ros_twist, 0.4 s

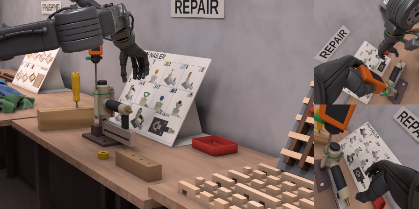R 512 -204 219, 0 0 -100, 89 46 0, 52, tips 13 7 105, 18 72 106, 3 72 105, -10 72 102, -23 73 92. L 464 -75 347, 0 1 -100, -92 39 1, 35, tips 12 -14 104, 18 -62 105, 4 -62 105, -10 -63 102, -23 -57 92. Base. Camera -239 -1509 422, 53 82 -19, 84 -54 0

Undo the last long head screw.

right_twist: {linear: {x: 0.000, y: 0.000, z: 0.000}, angular: {x: 0.00, y: 0.00, z: 0.00}}
right_gripper: {position: 0.052}
right_thumb: {thumb_x: 0.000, thumb_y: 0.000, thumb_z: 0.000}
right_index: {index_x: 0.000, index_y: 0.000, index_z: 0.000}
right_middle: {middle_x: 0.000, middle_y: 0.000, middle_z: 0.000}
right_ring: {ring_x: 0.000, ring_y: 0.000, ring_z: 0.000}
right_little: {little_x: 0.000, little_y: 0.000, little_z: 0.000}
left_twist: {linear: {x: 0.001, y: -0.001, z: 0.005}, angular: {x: 0.00, y: -0.01, z: 0.00}}
left_gripper: {position: 0.021}
left_thumb: {thumb_x: 0.000, thumb_y: 0.000, thumb_z: 0.000}
left_index: {index_x: 0.000, index_y: 0.000, index_z: 0.000}
left_middle: {middle_x: 0.000, middle_y: 0.000, middle_z: 0.000}
left_ring: {ring_x: 0.000, ring_y: 0.000, ring_z: 0.000}
left_little: {little_x: 0.000, little_y: 0.000, little_z: 0.000}
cmd_vel: {linear: {x: 0.000, y: 0.000}, angular: {z: 0.000}}
